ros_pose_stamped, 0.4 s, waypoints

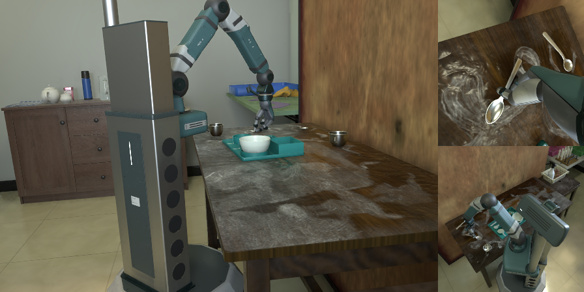R 452 -102 8, -56 22 -80, 74 -30 -60, 0, tips 40 48 119, 20 47 121, 5 41 64. Base. Camera -892 -1047 315, 73 64 -22, 65 -76 -5
pose: {position: {x: 0.4519, y: -0.1021, z: 0.0084}, orientation: {x: -0.785, y: -0.531, z: 0.179, w: 0.264}}
gripper: {position: 0.0000}
thumb: {thumb_x: 0.0405, thumb_y: 0.0484, thumb_z: 0.1193}
index: {index_x: 0.0203, index_y: 0.0470, index_z: 0.1209}
middle: {middle_x: 0.0053, middle_y: 0.0405, middle_z: 0.0641}
base: {forward: 0.0000, left: 0.0000, turn_left: 0.000}

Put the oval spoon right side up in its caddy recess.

pose: {position: {x: 0.4520, y: -0.1021, z: 0.0163}, orientation: {x: -0.785, y: -0.531, z: 0.179, w: 0.264}}
thumb: {thumb_x: 0.0380, thumb_y: 0.0520, thumb_z: 0.1183}
index: {index_x: 0.0204, index_y: 0.0481, index_z: 0.1212}
middle: {middle_x: 0.0053, middle_y: 0.0406, middle_z: 0.0642}
base: {forward: -0.0003, left: 0.0000, turn_left: 0.000}
